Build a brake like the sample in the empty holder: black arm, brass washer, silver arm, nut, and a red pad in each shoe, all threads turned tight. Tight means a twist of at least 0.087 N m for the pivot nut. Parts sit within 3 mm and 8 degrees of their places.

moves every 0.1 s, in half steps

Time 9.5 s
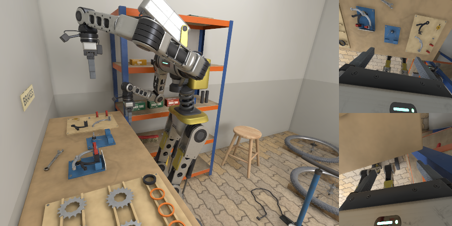C520 R435618536500600500462500592110e479589586 L422532440500600500462500592110e483492405

hold
B497500499
B488500498
B476500496
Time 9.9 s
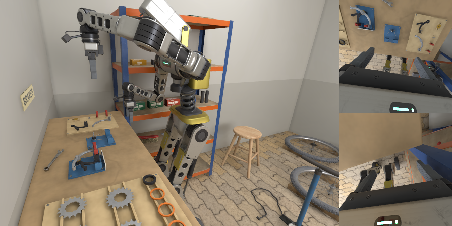C520 R438618537500600500462500593110e481589587 L424532441500600500462500593110e485492406

B464500494
B453500492
B445501490
B439501489
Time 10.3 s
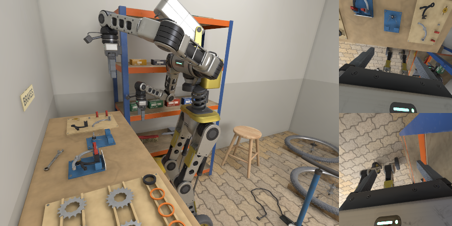C520 R458618547500600500465500593110e501589594 L442532452500600500464500593110e500492414

B436501488
B434500488
B435501488
B438501489
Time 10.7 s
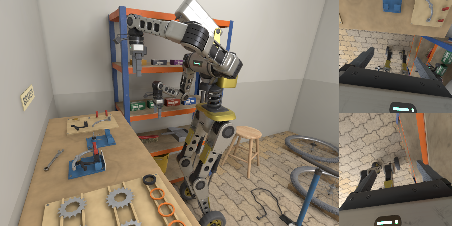C520 R486618560500600500468500595110e530589605 L466532465500600500468500595110e522492425

B444501490
B451500492
B460500493
B471500495
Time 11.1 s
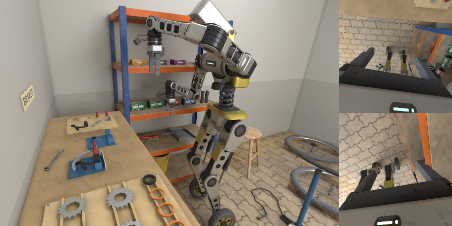C520 R506617568500600500470500595110e553589613 L484532474500600500470500595110e540492433

B483500497
hold
B501500504
B505500512
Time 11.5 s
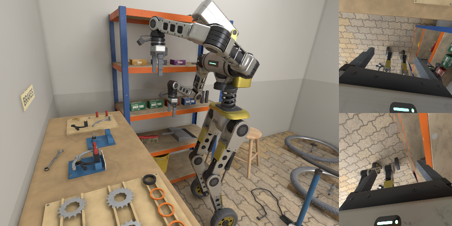C520 R507618568500600500470500595110e557589614 L486532474500600500470500595110e544492434

B506500520
B508500528
L500500498 B510500535
B512501542
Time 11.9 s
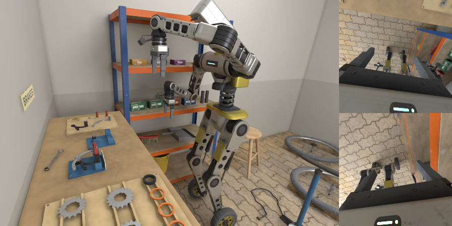C520 R501618559500600500461500592110e547589610 L489532463500600500461500592110e549492430

R498500498 B513501548
B515501554
B517501560
L500500500 B519501565
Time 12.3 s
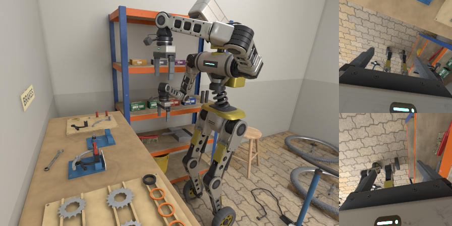C520 R492618541500600500446500584110e530589600 L496532444500600500446500584110e561492422

B521501570
L502500498 B522501574
B523502578
B523502581
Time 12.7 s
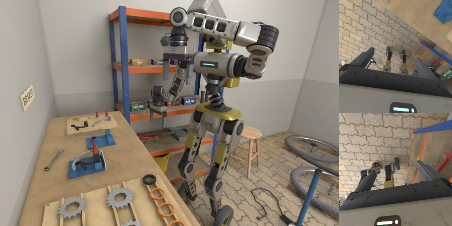C520 R485618514500600500429500570110e509589581 L511532421500600500429500570110e578492414

R502500498 B524502583
B524502584
R500500500 B525502584
B525502584
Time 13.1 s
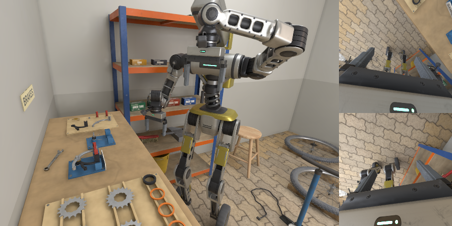C520 R485618484500600500413500550110e491589554 L533532400500600500413500550110e600492410

B524502584
B524502583
B523502580
B522501577
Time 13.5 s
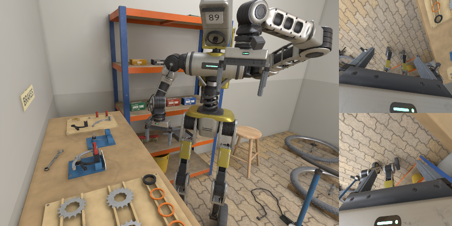C520 R491618455500600500404500528110e480589525 L558532386500600500404500527110e621492412

B521501574
B521501570
B519501565
B518501560
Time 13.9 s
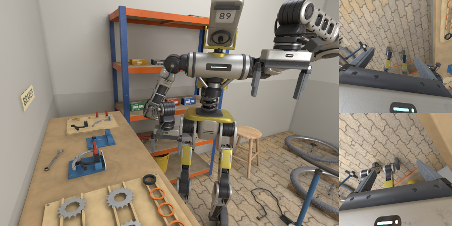C520 R502618433500600500400500507110e477589498 L582532378500600500400500507110e639492417

B516501555
L498500500 B514501549
B512501542
B510500535
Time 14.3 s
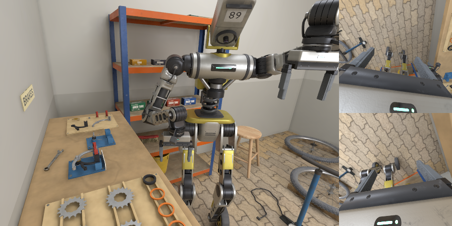C520 R512618419500600500400500493110e478589479 L599532377500600500400500493110e650492423

R498500502 B508500527
B506500520
B504500512
L498500500 B501500505
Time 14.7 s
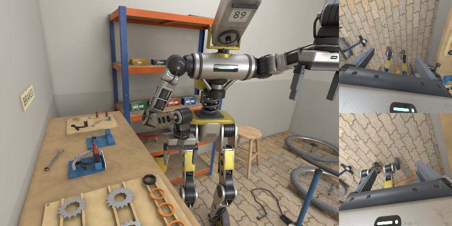C520 R516618415500600500401500488110e480589471 L605532376500600500401500488110e654492426

hold
hold
hold
L500500500
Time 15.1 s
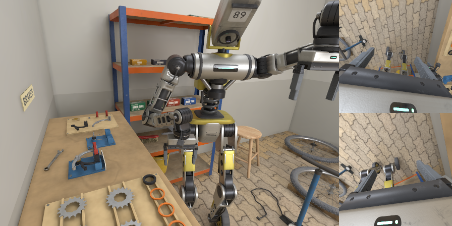C520 R516618415500600500401500488110e480589471 L604532376500600500401500488110e654492426

hold
hold
hold
R500480498e463482473
R500456498e429460442
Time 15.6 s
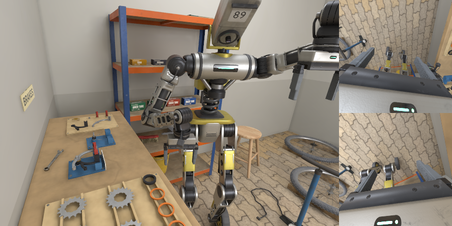C520 R516616415500600500401500488110e477588469 L604532377500600500401500488110e654492426

R500422498e405428407
R500394500e404404387
R496380501e420388389
R486380498e435384409
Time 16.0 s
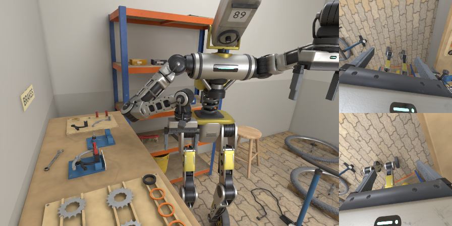C520 R516596414499600499401499488110e458569448 L604532376500600500401500488110e654492426

R461388487e432372447
R436404478e425360490
R412430466e420354538
R396454460e435372566
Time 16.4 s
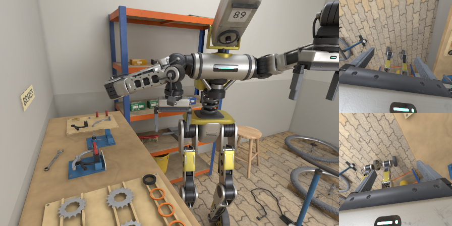C520 R503576410500600500401500488110e443540444 L604532376500600500401500488110e654492426

R389472457e454394575
R387482455e471414567
R389488457e483432552
R400490463
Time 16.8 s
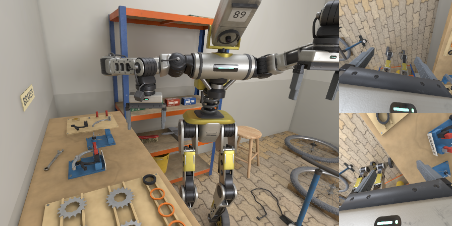C520 R479571401500600500401500488110e436521458 L604532377500600500401500488110e654492426

R427492472
R454496482
R479498491
hold
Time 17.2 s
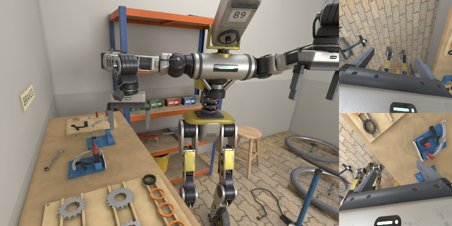C520 R468570396500600500401500488110e435517461 L604532377500600500401500488110e654492426

R500500500
hold
B500500499
B502500494
B506500484
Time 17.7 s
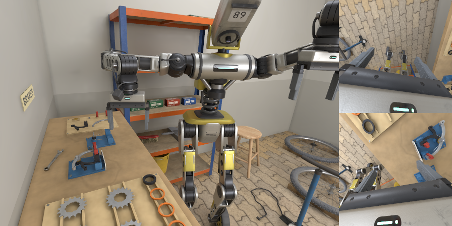C520 R467570397500600500401500488110e435517461 L604532376500600500401500489110e654492426

B511500471
R498502500 L498502498 B516499459
B520499449
R498500502 L496500499 B523499440
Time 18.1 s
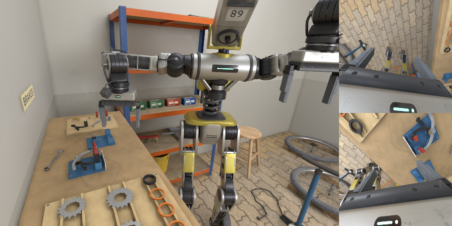C520 R457570402500600500400500500110e433517470 L591532366500600500400500500110e646492409

B526499433
R500500500500502500500 B528498427
L498500498 B529498423
B529498421
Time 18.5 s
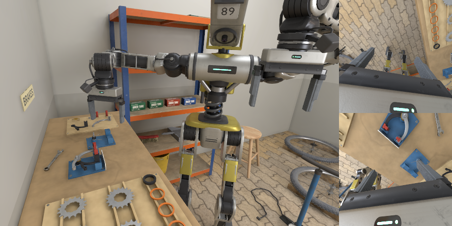C520 R441570415500600500402500522110e432517486 L563532351500600500402500521110e627492382

R500500502 B529498422
B529498424
B527498428
B525498434
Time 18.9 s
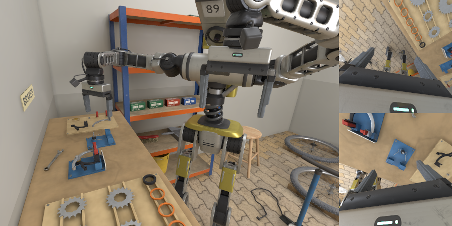C520 R427570432500600500410500543110e434516504 L531532342500600500410500543110e600492358

B522498442
B519499451
R500500498 L502500500 B514500462
B510500473
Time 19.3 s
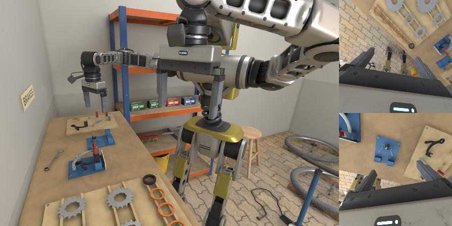C520 R419570445500600500418500557110e438517515 L509532340500600500417500556110e579492345

B506500485
R500498498500498500500 L504500501
hold
hold
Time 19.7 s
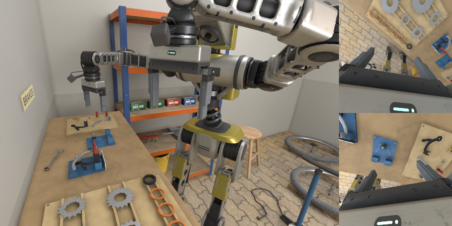C520 R419570447500600500419500558110e438517516 L506532340500600500419500558110e576492343

hold
hold
hold
hold
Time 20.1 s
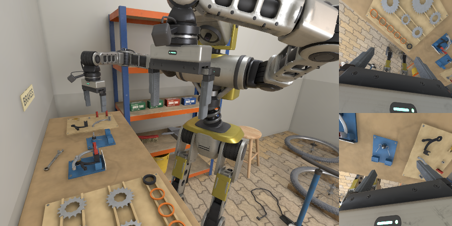C520 R419570447500600500419500558110e438517516 L506532340500600500419500558110e576492343

R489502507500490500460
R474506513500474500460
R452512526500452500460
R433516536500434500460
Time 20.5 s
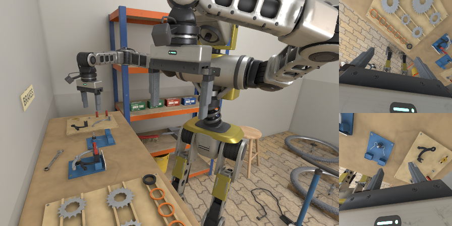C520 R411572451500600500406500535053e439516517 L506532340500600500419500558110e576492343

R420518544500420500464
R413522547500412502500
R411522549500410502500
R413526547500410502500
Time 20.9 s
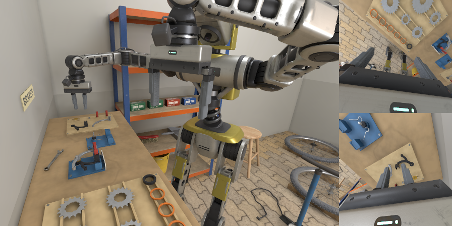C520 R393576461500600500404500473032e439516517 L506532340500600500419500558110e576492343

R415536545500414502500
R422550540500420502500
R441564533502438500500
R459570523502456502500
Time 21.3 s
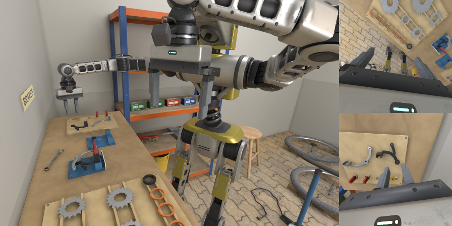C520 R378588469501600500429501429032e436525513 L506532340500600500419500558110e576492343

R476562511502476502500
R490544503500490502500
R498522500
R500508500
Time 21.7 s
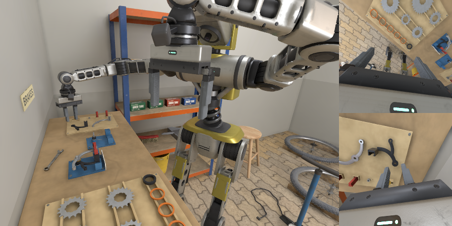C520 R376596470500600500435500424032e435530510 L506532340500600500419500558110e576492343

hold
hold
R502516498
R502534498
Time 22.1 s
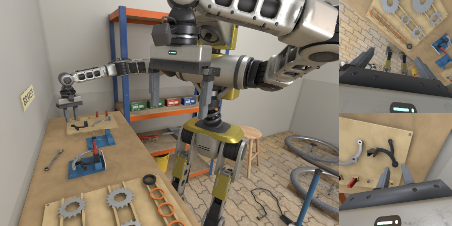C520 R376598470500600500435500424032e435530510 L506532340500600500419500558110e576492343

R502540500
R500532500
R502520500
hold
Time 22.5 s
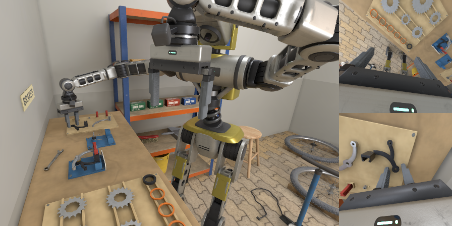C520 R377604470500600500435500424032e435533509 L506532340500600500419500558110e576492343

hold
R498498500500500500468
hold
R500500500
hold
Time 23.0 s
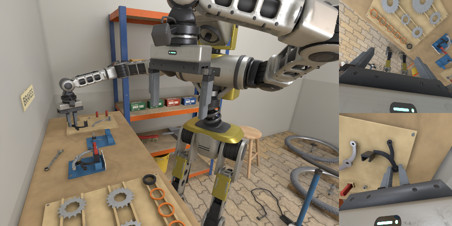C520 R376604470500600500435500424017e435533509 L506532340500600500419500558110e576492343

hold
hold
R502484498
R509466491
R530450472
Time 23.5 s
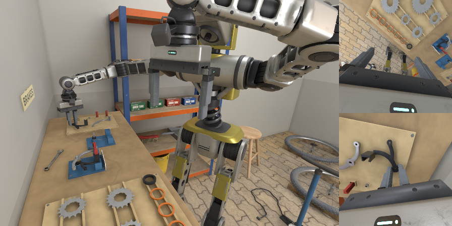C520 R377600469500600500435500424017e435531510 L506532340500600500419500558110e576492343

R557446451
R575454435
R582466428500500498500
R585474424
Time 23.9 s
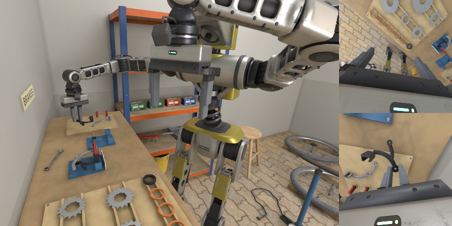C520 R392591457499600500435500424017e436526513 L506532340500600500419500558110e576492343

R585478422
R585482422
R585488424
R575502433
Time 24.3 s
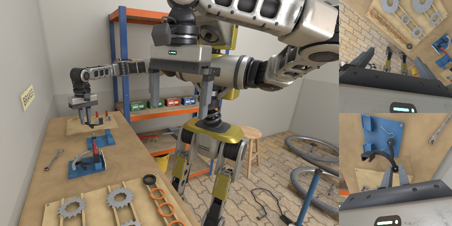C520 R410587440499600500435500424017e434532508 L506532340500600500419500558110e576492343

R564514446500502498500
R541524465
R518526482
R507518495
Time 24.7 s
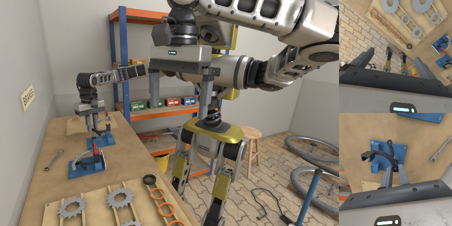C520 R419591432500600501434501425017e433539502 L506532340500600500419500558110e576492343

hold
R500500500
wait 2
R500500498
R500502498500498500500
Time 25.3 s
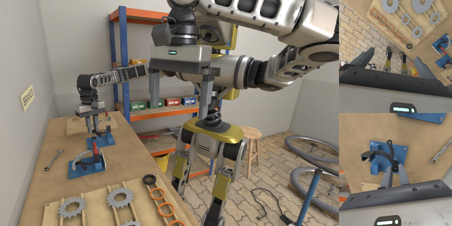C520 R419592432500600500434500425017e433540502 L506532340500600500419500558110e576492343

R500508498
R500516500
R502522500
R500524500
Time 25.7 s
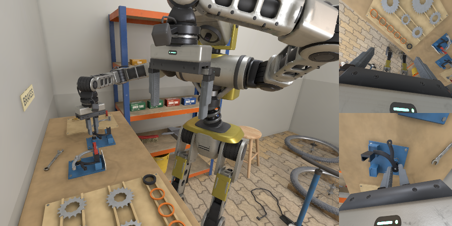C520 R420595432500600500435501424017e434541502 L506532340500600500419500558110e576492343

R500522500
R500516500
R500508500
hold
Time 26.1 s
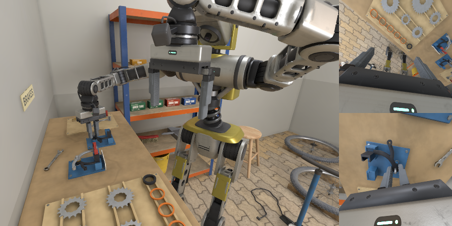C520 R420598432500600500435501424017e434542502 L506532340500600500419500558110e576492343

R500500500
hold
R500500500500500500510
hold
hold
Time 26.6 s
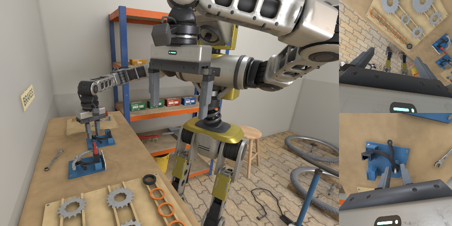C520 R420598432500600500435500424027e434542502 L506532340500600500419500558110e576492343

hold
R500498500
R498482502
R491464509
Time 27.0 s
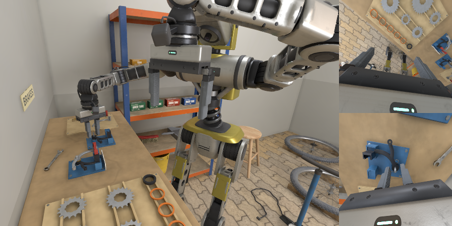C520 R419595432500600500435500424027e434541502 L506532340500600500419500558110e576492343

R469456534500498500500
R447458564500496500507
R431470584500494500500
R424484591500494500500
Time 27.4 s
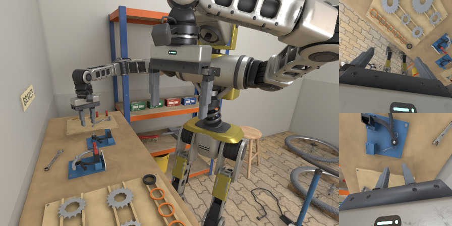C520 R407588446500600500438500422034e435529511 L506532340500600500419500558110e576492343

R419494592500494500500
R419498592500494500500
R419498592500494502500
R419500594500494502500
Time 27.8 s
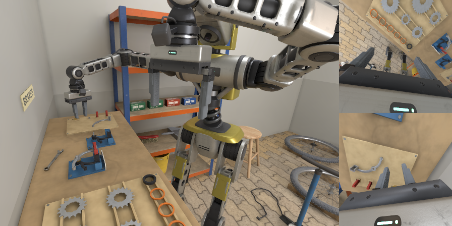C520 R390587466500600500441500419034e438517517 L506532340500600500419500558110e576492343

R419504594500492500500
R422508591500492500500
R433518580500494500500
R445528567502496502500
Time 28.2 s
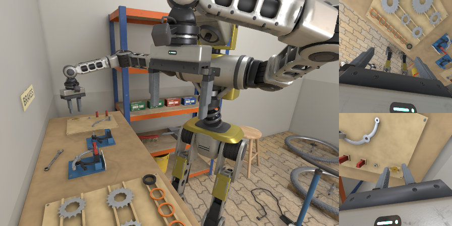C520 R374590485500600499445500417034e438519516 L506532340500600500419500558110e576492343

R464534542
R481532520502498500500
R493520505
hold
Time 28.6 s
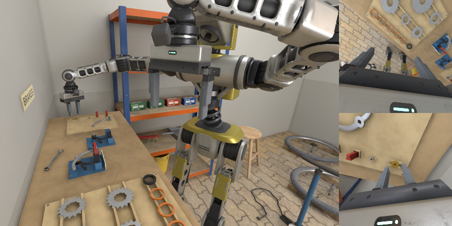C520 R371595489500600500446500416034e436525514 L506532340500600500419500558110e576492343

hold
hold
hold
R502514500
R504526501
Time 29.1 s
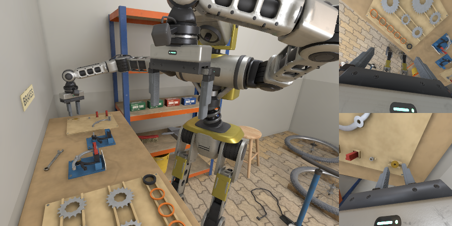C520 R371596489500600500446500416034e436525514 L506532340500600500419500558110e576492343

R504532501
R502526500
R500516500
hold
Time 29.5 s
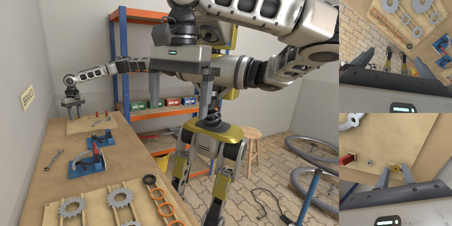C520 R371601489500600500446501416034e436527513 L506532340500600500419500558110e576492343

hold
R500502500500500500486
hold
hold
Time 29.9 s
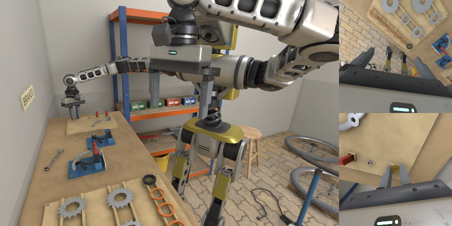C520 R371601489500600500446500416022e436527513 L506532340500600500419500558110e576492343

hold
hold
hold
R503484496
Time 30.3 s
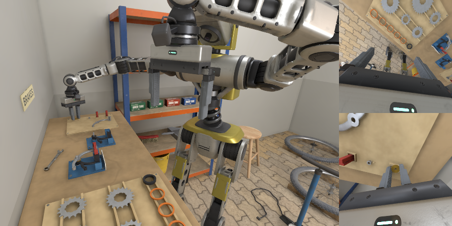C520 R371601489500600500446500416022e436527513 L506532340500600500419500558110e576492343

R509464489
R529450461
R555450435500502500500
R571462417
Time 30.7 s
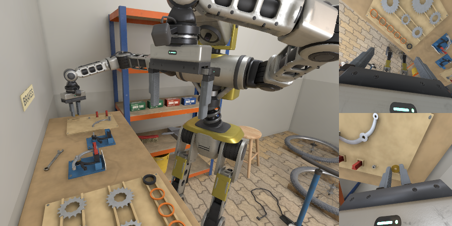C520 R377592481500600501445500416022e438519516 L506532340500600500419500558110e576492343

R578474409498502500500
R581482406498504500500
R581484406
R579486405500502498500
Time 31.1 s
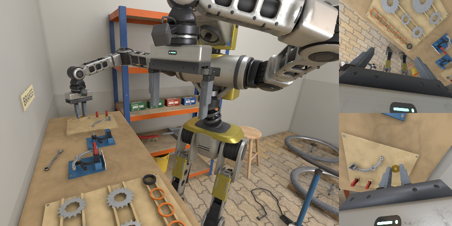C520 R395588461499600500444500417022e438516517 L506532340500600500419500558110e576492343

R579486405500502498500
R579490407e482564467
R576496409498502500500e482566455
R569508418498502500500
